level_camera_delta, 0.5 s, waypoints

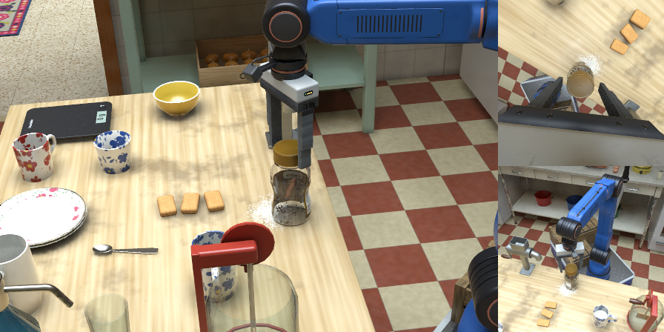R 41 787 1270, 0 100 0, -51 0 86, 90. Camera 946, -3 54 84, 100 5 0

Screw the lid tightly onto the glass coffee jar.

R518425498500500500500
